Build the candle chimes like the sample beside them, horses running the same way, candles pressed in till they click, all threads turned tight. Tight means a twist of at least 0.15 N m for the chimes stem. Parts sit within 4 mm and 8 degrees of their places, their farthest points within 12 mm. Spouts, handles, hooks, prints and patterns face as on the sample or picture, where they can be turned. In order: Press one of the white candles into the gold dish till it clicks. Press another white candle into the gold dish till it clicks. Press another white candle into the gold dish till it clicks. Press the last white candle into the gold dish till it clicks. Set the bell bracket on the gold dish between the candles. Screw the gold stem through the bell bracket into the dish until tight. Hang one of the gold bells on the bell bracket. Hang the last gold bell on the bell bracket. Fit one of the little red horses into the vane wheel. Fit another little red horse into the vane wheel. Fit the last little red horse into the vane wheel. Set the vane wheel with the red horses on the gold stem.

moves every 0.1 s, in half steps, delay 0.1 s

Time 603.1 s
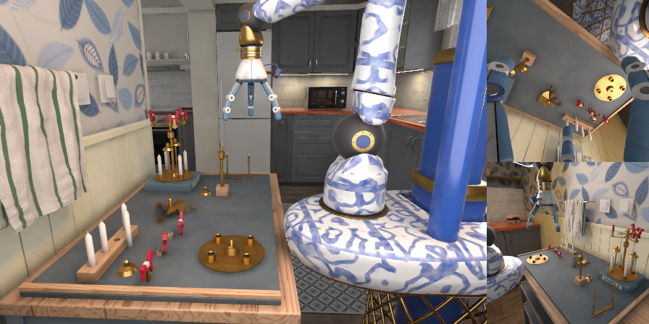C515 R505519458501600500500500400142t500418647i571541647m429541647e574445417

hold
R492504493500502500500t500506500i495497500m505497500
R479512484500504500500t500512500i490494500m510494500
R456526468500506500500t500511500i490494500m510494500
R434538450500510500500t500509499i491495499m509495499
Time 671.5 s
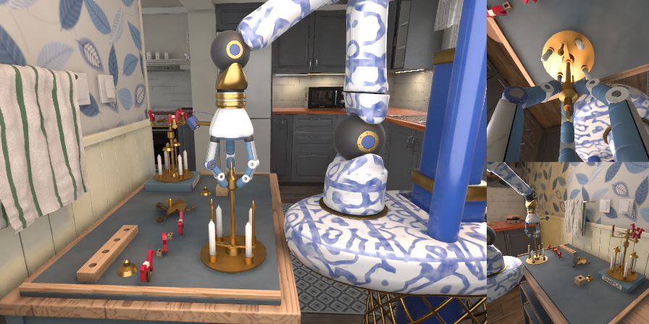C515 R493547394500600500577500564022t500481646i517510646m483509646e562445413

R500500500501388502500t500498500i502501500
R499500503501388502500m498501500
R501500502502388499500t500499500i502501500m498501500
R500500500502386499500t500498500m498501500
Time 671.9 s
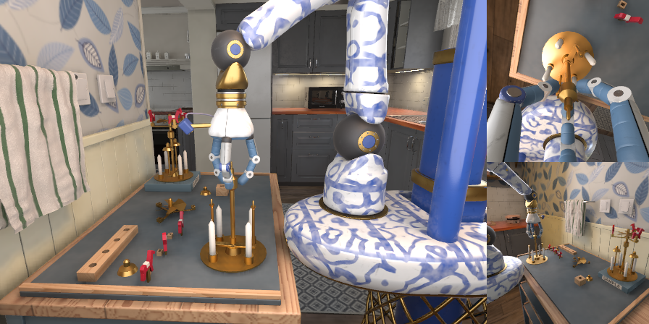C515 R493547394500600500510500600027t500479646i519511646m482511646e562445413

R500500500502386499500
R500500500500384500500i501500500
R500500500500386500500
R500500500500386500500
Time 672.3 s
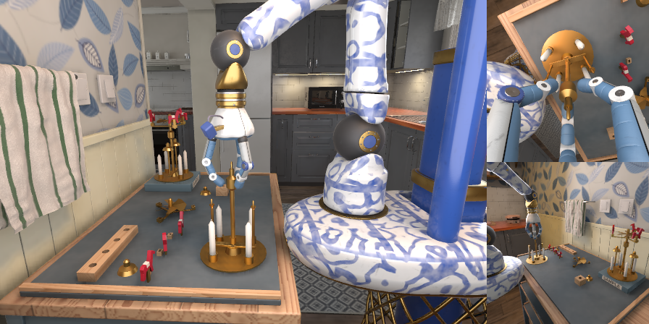C515 R493547394500600500433500574031t500477646i520512646m480511646e562445413

R500498500503388501500
R500498500503386501500
R500500500500384500500
R500500500500386500500
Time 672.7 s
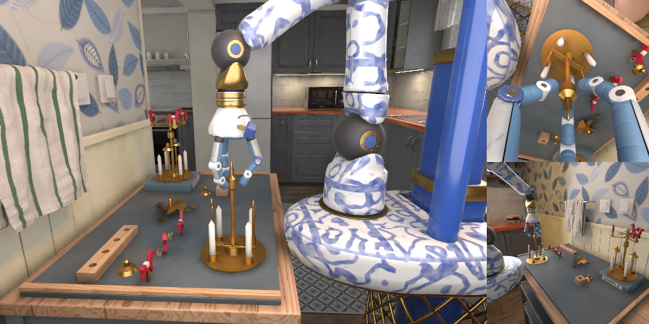C515 R493547394500600501400500499031t500477646i520512646m480512646e562445413

R500500500502388499500
R500500500502388499500
R500500500502386499500
R500500500501386502500
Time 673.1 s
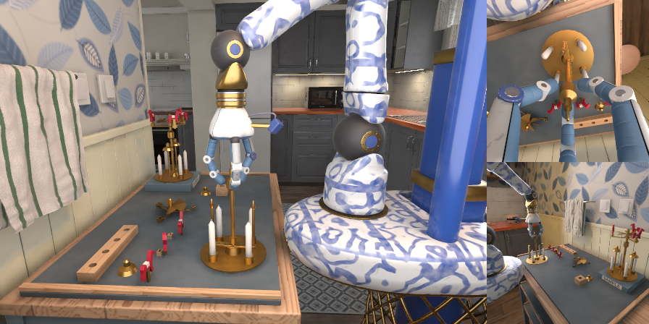C515 R493547394500600500433500426031t500477646i520512646m480512646e562445414

R500500500501386502500
R500498500502386499500
R500498500502386499500
R500500500500388500500
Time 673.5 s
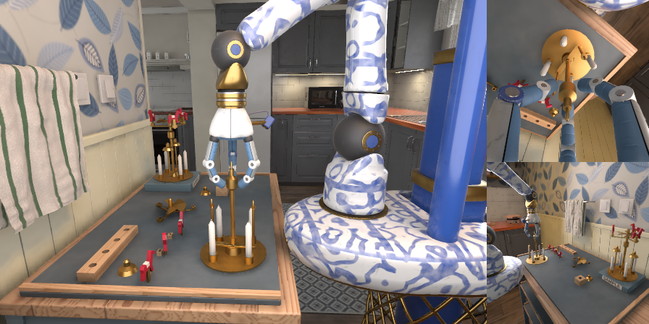C515 R493547394500600500511500401031t500477646i520512646m480512646e562445414

R500500500500386500500
R500500500501386502500
R500500500501386502500
R501500502503390501500
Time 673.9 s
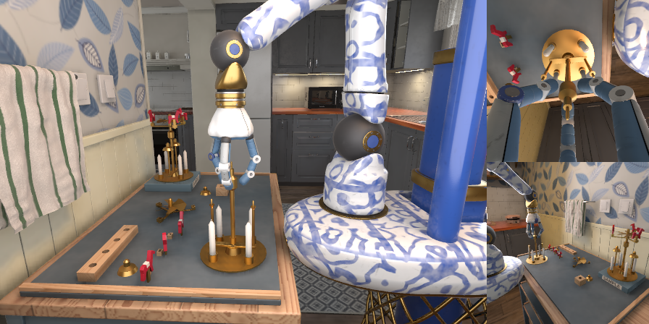C515 R493547393500600500581500441031t500477646i520512646m480512646e562445414

R500500500502404499500
R500500500500426500500
R500498500500458500500
R500498500500486500500
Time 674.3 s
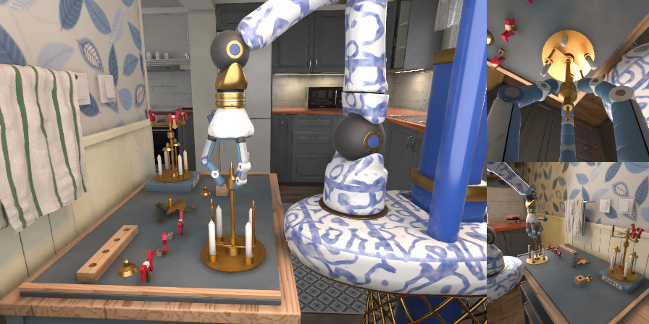C515 R493548394500600500600500506031t500477646i520512646m480512646e562445414

hold
hold
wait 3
R500502500
hold
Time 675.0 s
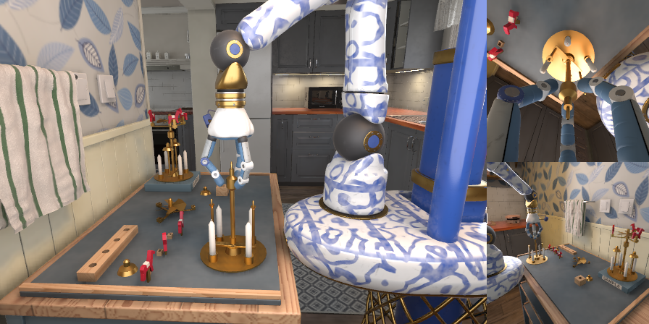C515 R493547394500600500599500512031t500477646i520512646m480512646e562445414

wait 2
Rt500503500i496498500m504498500
R499498503
Rt500503500i496498500
R500500500500504500500t500503501m503499500
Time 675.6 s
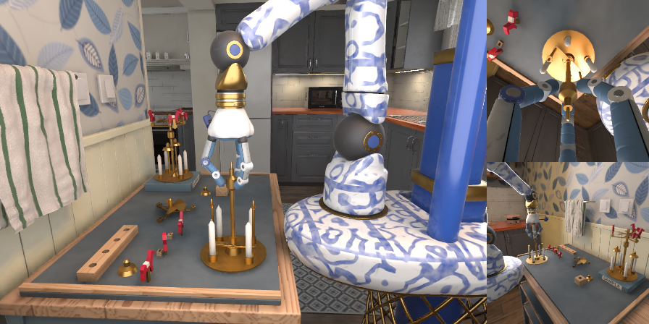C515 R493548394500600500599500512026t500479646i518510647m482510646e561445414

R500500500500526500500t500506498i491495496m509495496
R500500500500556500500t500515493i480488488m520488488
R500500500500584500500t500513493i482490489m518489489
R500498500498604501500
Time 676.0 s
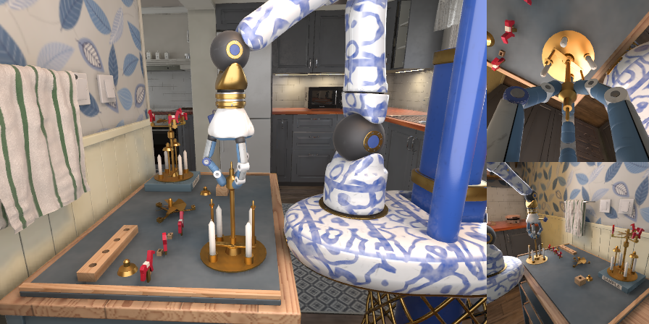C515 R493548394500600500600500492019t500482646i515508646m485509646e561445414

R498498501498612501500i482491489m518489489
R498498501500614500500
R498498501499614498500t500512493
R500498500498612501500
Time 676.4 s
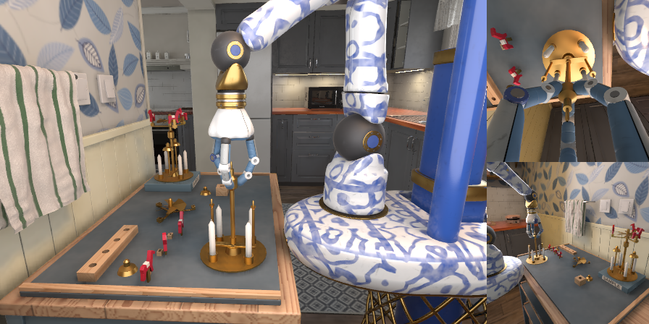C515 R493548394500600500565500424018t500483645i515508645m485509646e562445414

R500498500498614501500t500513493i481490488m519488488
R500498500500616500500t500514493i479489487m521487486
R498498501499614498500t500516491i477488485m523486484
R498498501497614499500t500517491
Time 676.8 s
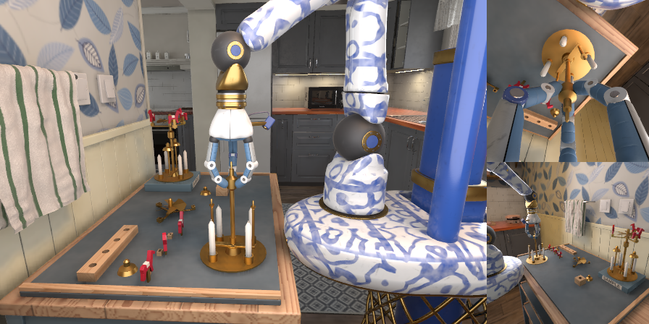C515 R493548394500600500488500401018t500483645i514508645m485509645e562445414

R500498500498616501500
R501498502500614500500i476488484
R501498502499614498500
R500498500497614499500
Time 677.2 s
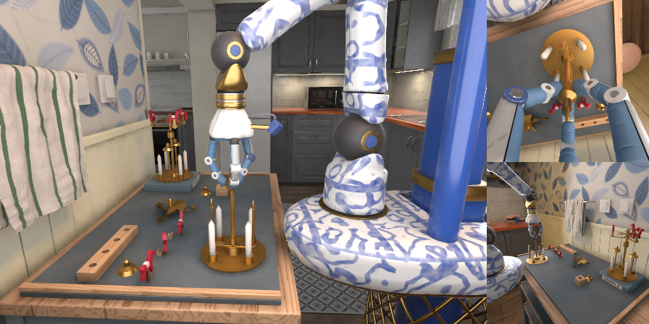C515 R493548394500600500418500443018t500483645i514508645m486509645e562445414

R500498500498614501500
R501498502500614500500
R501498502500614500500
R500498500498614501500
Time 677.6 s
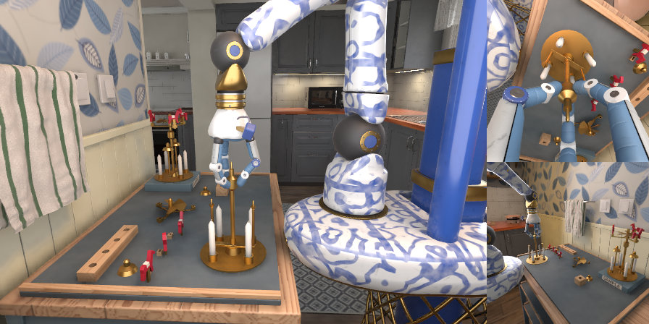C515 R493548394500600500403500522018t500483645i514508645m486509645e561445413

R500498500498614501500
R500498500498612501500
R500498500500612500500
R502498499498614501500
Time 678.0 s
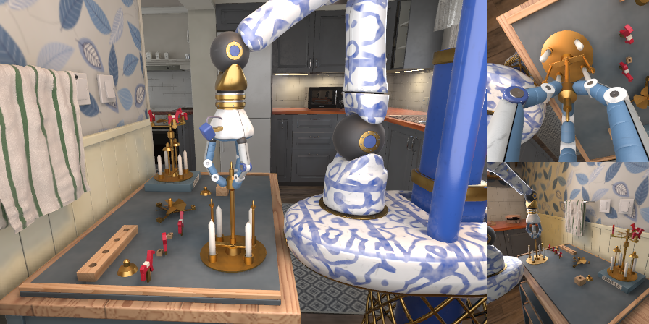C515 R493548394500600500451500587018t500483645i514508645m485509645e561445413

R500498500498614501500
R500498500498614501500
R500498500499614498500
R500498500500612500500
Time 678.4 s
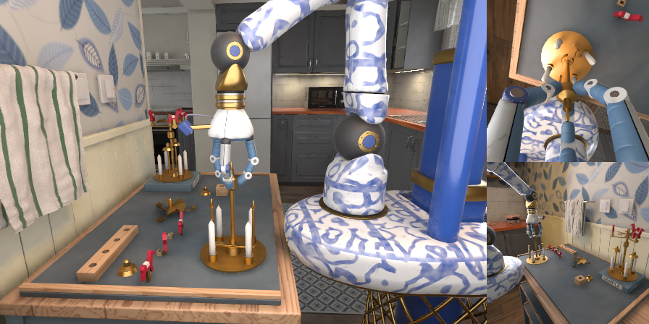C515 R493548394500600500531500595018t500483645i514508645m485509645e562445413

R500498500500594500500
R500498500498574501500i477488485m523485484
R500498500498542501500
hold
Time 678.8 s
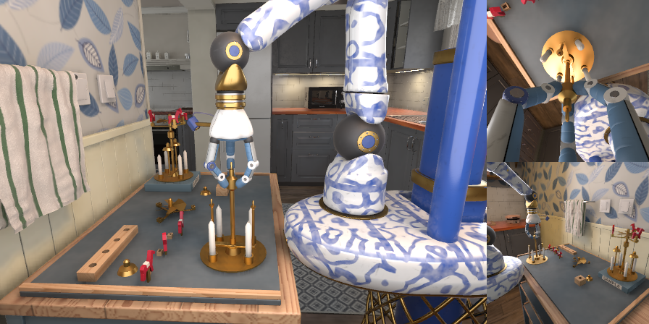C515 R493548394500600500585500553018t500483645i514508645m485509645e561445413

Rt500514493i480490488m520487487
Rt500510495i484493491m515489490
hold
Rm516489490
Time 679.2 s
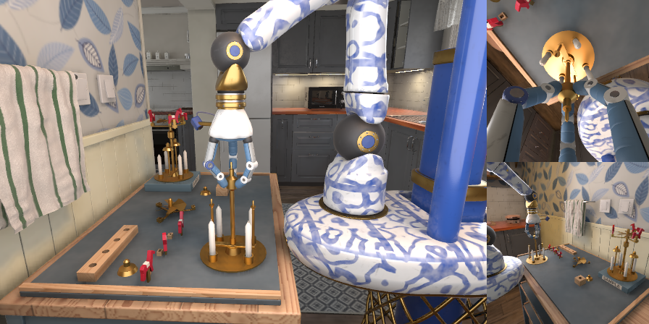C515 R493548394500600500588500547018t500482645i514508645m485508645e562445413

Rt500505498i492496496m509495496
Rt500501500i500499500m501500500
R499498498500486500500t500499500i501500500m500501500
R499498498502460499500t500499500i501501500m499501500
R500500500502430499500t500498499i501501499m499501499
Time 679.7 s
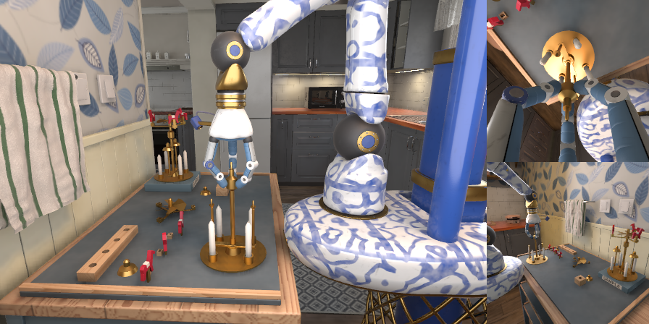C515 R493548394500600500586500551021t500481646i516509646m484510646e562445413

R500500500500404500500m499500499
R500500500500392500500t500499500
R500500500501386502500i501499500m499500500
R500500500501386502500
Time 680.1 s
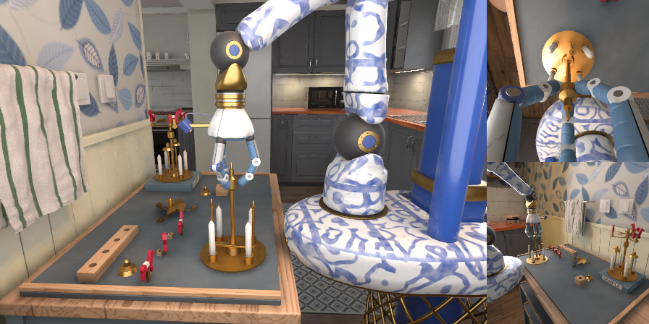C515 R493548394500600500539500592024t500479645i517510645m483510645e561445413

R501498502500386500500
R501498502502386499500
R500500500502386499500t500499501i502502501m498501501
R499500498502386499500
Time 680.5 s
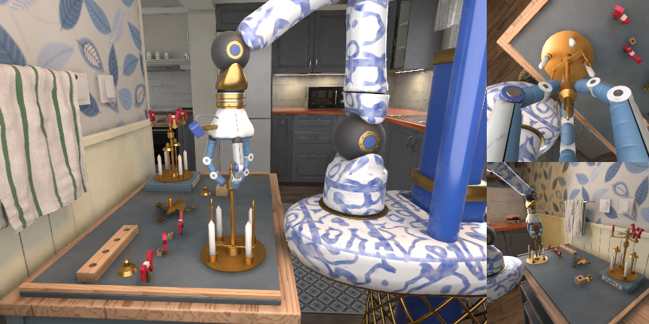C515 R493548394500600500459500591025t500479645i518509645m482510645e562445413

R498500501500384500500t500498501i502502501m498501501
R501500502500386500500m498501500
R500500500500386500500t500498500i501501500m499501500
R500500500503386501500i501501500
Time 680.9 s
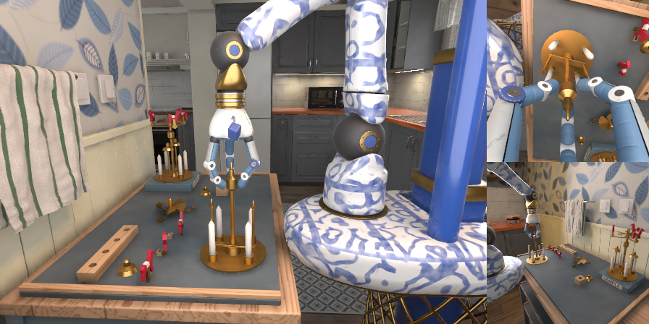C515 R493548394500600500405500530029t500478646i519511646m480511646e562445413

R500500500503386501500t500499500
R500498500502386499500
R500498500500388500500
R500500500500388500500
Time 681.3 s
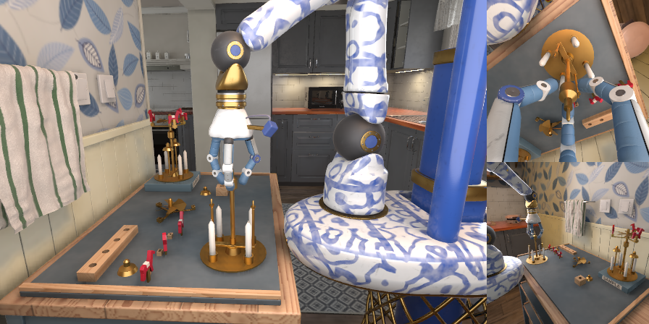C515 R493548394500600500414500449031t500476646i520512646m480512646e562445414

R500500500502386499500
R500500500502386499500
R500500500500388500500
R500500500501386502500
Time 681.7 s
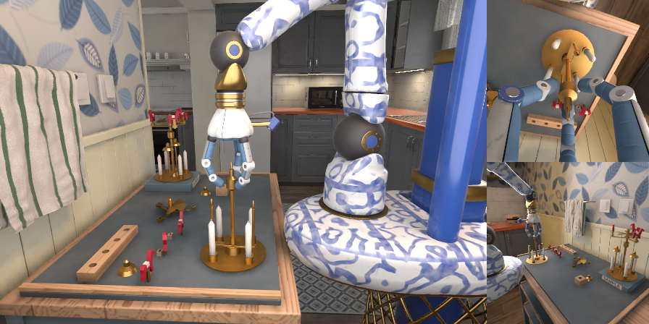C515 R493548394500600500479500402031t500476646i520512646m480512646e561445414

R500500500501386502500
R500500500502388499500
R500498500502386499500
R500498500501384502500
